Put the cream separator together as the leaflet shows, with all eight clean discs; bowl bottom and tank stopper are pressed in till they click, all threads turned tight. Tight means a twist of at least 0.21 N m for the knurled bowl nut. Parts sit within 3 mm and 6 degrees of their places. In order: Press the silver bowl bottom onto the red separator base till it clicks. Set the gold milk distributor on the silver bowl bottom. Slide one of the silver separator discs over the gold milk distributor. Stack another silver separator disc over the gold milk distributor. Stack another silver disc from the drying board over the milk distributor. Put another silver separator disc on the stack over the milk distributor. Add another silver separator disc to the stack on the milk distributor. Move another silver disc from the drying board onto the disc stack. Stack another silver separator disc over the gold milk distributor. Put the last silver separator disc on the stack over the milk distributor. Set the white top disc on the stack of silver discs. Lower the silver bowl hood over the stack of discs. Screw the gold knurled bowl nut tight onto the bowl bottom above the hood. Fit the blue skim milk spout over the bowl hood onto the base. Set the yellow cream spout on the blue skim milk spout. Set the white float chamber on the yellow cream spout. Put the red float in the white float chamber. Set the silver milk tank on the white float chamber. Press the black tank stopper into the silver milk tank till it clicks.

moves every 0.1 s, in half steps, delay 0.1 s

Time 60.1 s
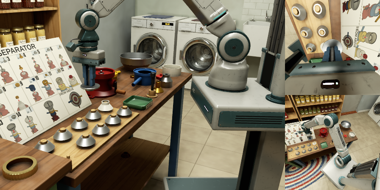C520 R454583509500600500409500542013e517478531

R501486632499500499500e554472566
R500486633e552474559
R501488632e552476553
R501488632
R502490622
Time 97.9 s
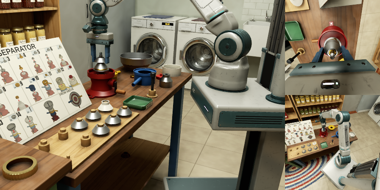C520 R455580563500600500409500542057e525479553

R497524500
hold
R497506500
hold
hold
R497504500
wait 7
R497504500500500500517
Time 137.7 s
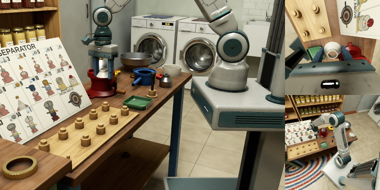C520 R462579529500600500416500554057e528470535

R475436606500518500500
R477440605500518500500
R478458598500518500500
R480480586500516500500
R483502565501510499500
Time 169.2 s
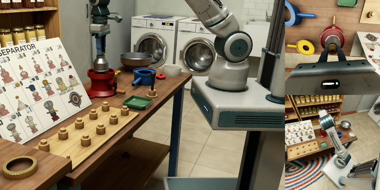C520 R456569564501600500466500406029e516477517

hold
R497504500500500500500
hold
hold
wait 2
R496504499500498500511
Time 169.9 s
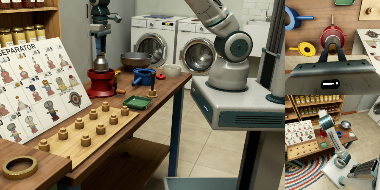C520 R456569564501600500464500407029e516477516

hold
hold
hold
R497500500500482500500
R496498499500442500500
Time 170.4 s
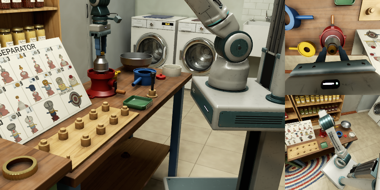C520 R456569564501600500466500406040e516477517

R494498498500408500500
R494500500500392500500
R496502502499388499500
R496502502499388499500
R496502502499386499500
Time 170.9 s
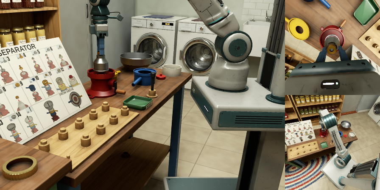C520 R456568563500600500549500413040e520475523

R497502500499386499500
R497504500499386499500
R497504500499386499500
R497502500499386499500
R497502500499386499500
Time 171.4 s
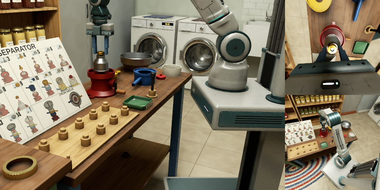C520 R456568563500600500600500497040e522473530

R496502502499386499500
R497504503499386499500
R497504500499388499500
R497504500499388499500
R497502500499386499500
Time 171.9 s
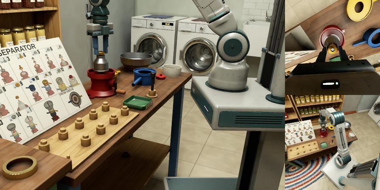C520 R456568563500600500554500584040e525473537

R497502503499386499500
R497504500497386500500
R497504500497386500500
R497504500499386499500
R497502500500386500500
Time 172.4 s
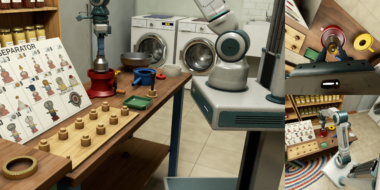C520 R456568563500600500456500590040e527473544

R497502500500386500500
R497502503499386499500
R496504502499386499500e536488532
R496504502497386500500
R497502500497386500500
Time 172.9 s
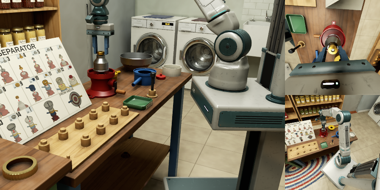C520 R456568563500600500400500508040e529475553

R497502500500386500500
R497504500500386500500
R497504500497386500500
R497504500497394500500
R494502500497406500500
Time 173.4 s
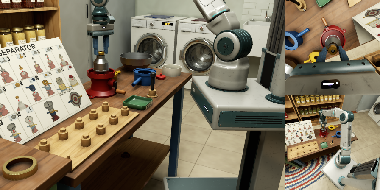C520 R456568563500600500434500425040e531477559

R496502499500430500500
R496502502500464500500
hold
hold
R497504500500502500486
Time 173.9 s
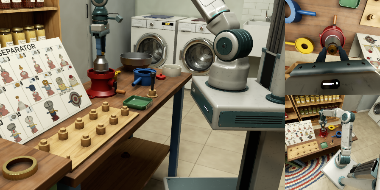C520 R456568563500600500479500402040e532479563

R497502500
hold
hold
R497502500500504500500
R497502500500536500495
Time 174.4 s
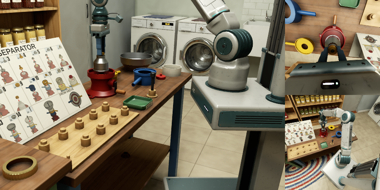C520 R456568563500600500478500403030e532479563

R496502499500576500500
R494502500501602499500
R496502502501610499500
R496502502503614500500
R496502502503614500500
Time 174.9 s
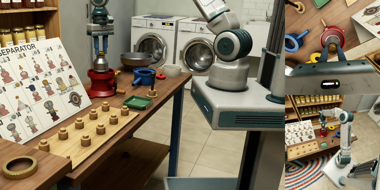C520 R456568563500600499412500453029e530476556

R496502502503614500500
R499502501501614499500
R499502501501614499500
R499502501501614499500
R499502501501614499500
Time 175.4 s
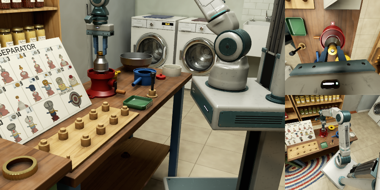C520 R455568563499600499414500551029e528474548

R500500500501614499500
R500500500503614497500
R500500500503614497500
R501500499501614499500e521478473
R501500499501614499500
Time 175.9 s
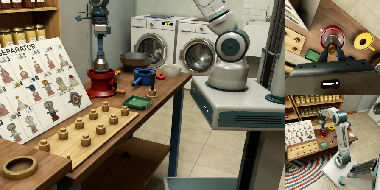C520 R455568564499600500500500600029e526473541

R501500499501614499500
R501500499501614499500
R501500496501614499500
R501500496501614499500
R500500494501614499500
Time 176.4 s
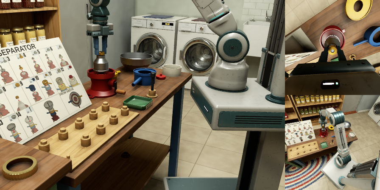C520 R456569564499600500586501551029e523473534

R500500494501614499500
R498500493500614500500
R498500493500612500500
R497498492500612500500
R497498492500614500500
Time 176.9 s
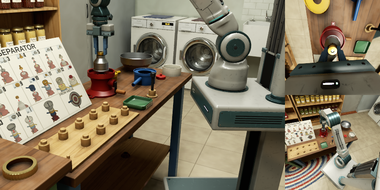C520 R456569564500600500588500453029e521474526

R495498493501614501500
R495498493501614501500
R495498493501614501500
R494498492501612501500e518484473
R493498493501600501500e518484476
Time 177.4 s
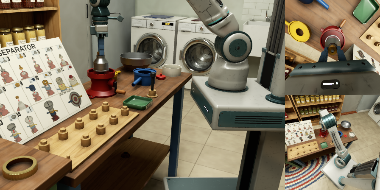C520 R456569564500600500505500400029e517476519

R494498495501584501500
R494498495501552501500
hold
hold
R493496496500500500500
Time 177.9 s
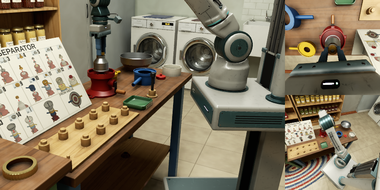C520 R456569564500600500465500406029e516477516

hold
hold
R497504500500500500500
hold
hold
hold
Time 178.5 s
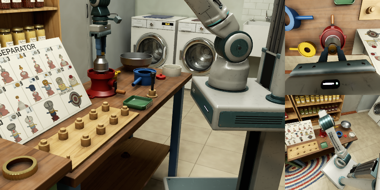C520 R456569564500600500464500407029e516477516

R497504497500498500511
hold
hold
hold
hold
R496500502500470500500
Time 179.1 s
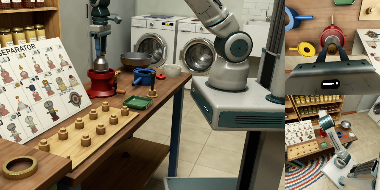C520 R456569564500600500465500406040e516477516

R493498499500428500500
R493496499500400500500
R496500499499390499500
R499502501499388499500
R497502503499386499500
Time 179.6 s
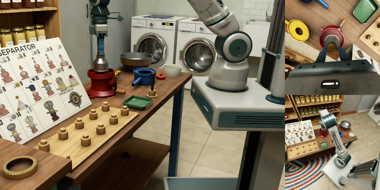C520 R456569563500600500545500411040e519475522

R496502502499386499500
R496504502499386499500
R497504500499386499500
R499502501499386499500
R497502500499386499500
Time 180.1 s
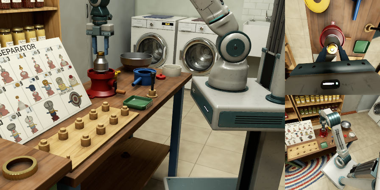C520 R456568563500600500600500493040e522474529

R496502502499386499500
R496502502497386500500
R497504500497388500500
R497504500499388499500
R497504500500386500500
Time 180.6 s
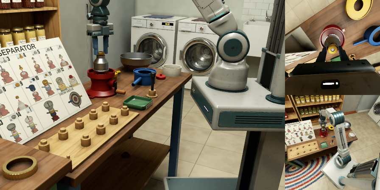C520 R456568563500600500558500582040e524473536

R496504502500386500500
R499502501499386499500
R497502500499386499500
R497504500499386499500
R497504500499386499500
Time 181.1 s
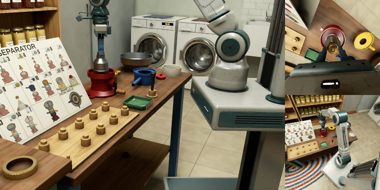C520 R456568563500600500459500591040e527473543

R496504502499386499500
R496502502497386500500
R497502500497386500500
R497502500497386500500e540486530
R497504500500386500500
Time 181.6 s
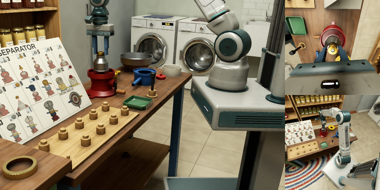C520 R456568563500600500401500512040e529475551

R496504502500386500500
R497502500499386499500
R497502500497388500500
R497504500497388500500
R497502500499396501500
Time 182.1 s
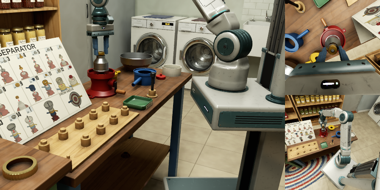C520 R456568563500600500438500421040e531478559

R496502502500410500500
R496504502499440499500
R497504500499474499500
hold
hold
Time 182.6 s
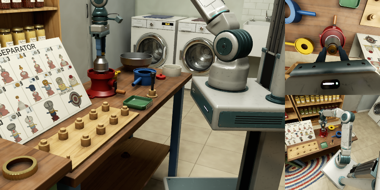C520 R456568563500600500479500402040e532479563

R494502500500500500487
hold
R494502500500502500495
R494502500500530500500
R494502500500568500500
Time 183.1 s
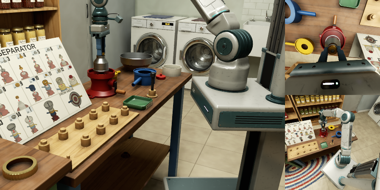C520 R456568563500600500472500404029e532479562

R497502500501596501500
R497502500501608501500
R497502500503612500500
R497502500501612499500
R497502500501612499500
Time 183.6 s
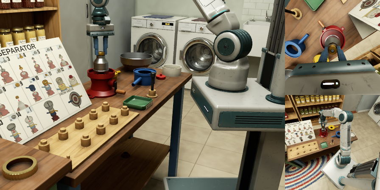C520 R456569563500600499406499467029e530476554

R497502500501614499500
R497502500501614499500
R497502500501612499500
R497502500501612499500
R497500500501612499500e520476472
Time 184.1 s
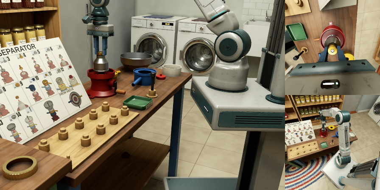C520 R456569563499600499422500563029e528474547

R499500499503612497500
R499500499501612499500
R499500499501614499500
R499500499501614499500
R500500497501612499500
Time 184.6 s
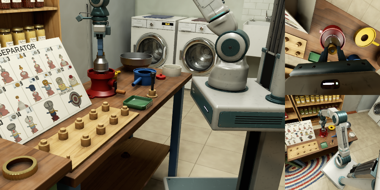C520 R455569564500600500513500599029e525473540

R500500497503612500500
R500500497503612500500
R500500497501612499500
R498500496500612500500
R498500496500612500500
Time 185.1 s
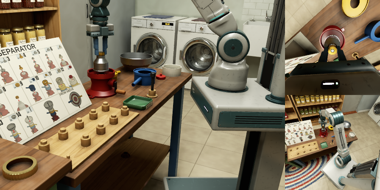C520 R456569564499600500591500541029e523473533

R498500496500612500500
R497498495500612500500
R497498495500612500500
R497498495500612500500
R497498495501612501500e517482475
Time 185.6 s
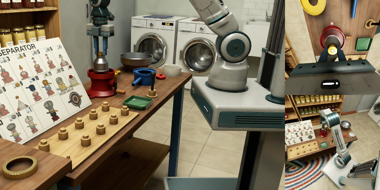C520 R456569564500600500583500445029e520475526

R496498496503612500500
R494498495501612501500
R494498495501614501500
R494496495501614501500
R494496495501612501500
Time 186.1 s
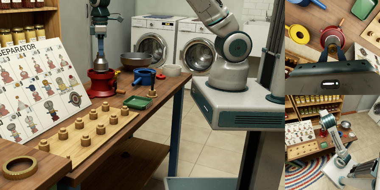C520 R456569564500600500496500400029e517477518

R494496495501594501500
R494496495501572501500e512490462
R499504499500498500500e525478498
hold
hold
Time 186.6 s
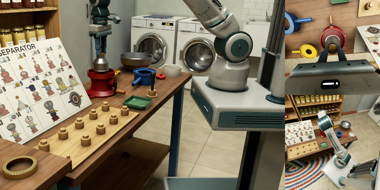C520 R456569564500600500462499407030e516478516

hold
hold
R496504499500498500510
hold
hold
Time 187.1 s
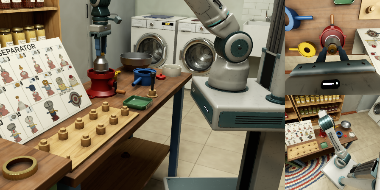C520 R456569564500600500463499407040e516478516

R497488500
R497468500
R502454504501486499500
R506454508500466497500
R512474513499444499500
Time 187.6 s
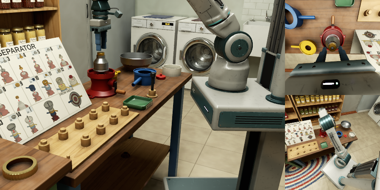C520 R457561564500600500474500403040e519475516

R518502516499428499500
R522520517500420500500
R522524517500418500500
R524524518499418499500
R524524518499416499500
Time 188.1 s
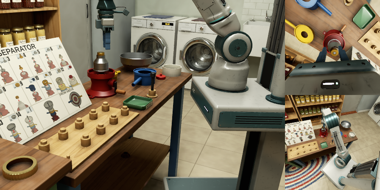C520 R463564568500600500542500409040e524471523

R522522517499416499500
R522522517499418499500
R522524517499418499500
R522524517500418500500
R522522517500418500500
